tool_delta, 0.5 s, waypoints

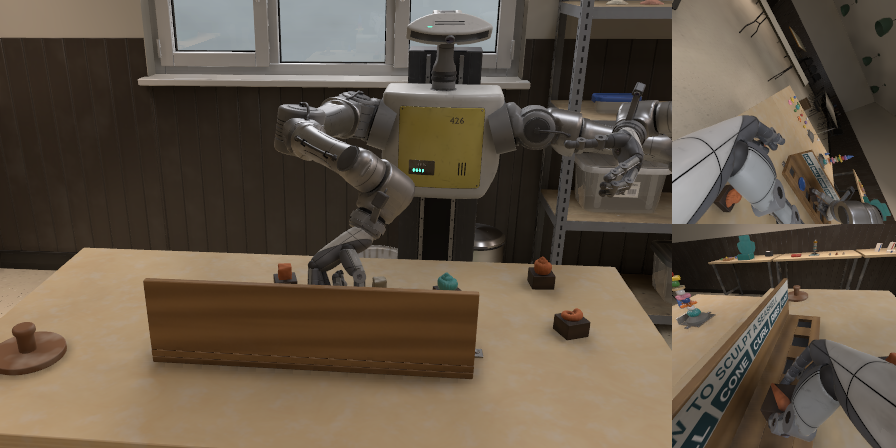R -2 533 973, 10 81 -58, -97 20 12, 25, tips 14 20 134, 16 75 136, 7 49 68, -11 47 60. L 483 343 1219, -94 6 -32, -32 -41 86, 104, tips 9 10 133, 25 -112 135, 6 -113 135, -11 -113 131. Base. Camera 601, 0 36 93, 100 1 0

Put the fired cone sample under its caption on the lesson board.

R495501505500501501485t501517497i501484496m500499501r500500500 L500500500500500500500
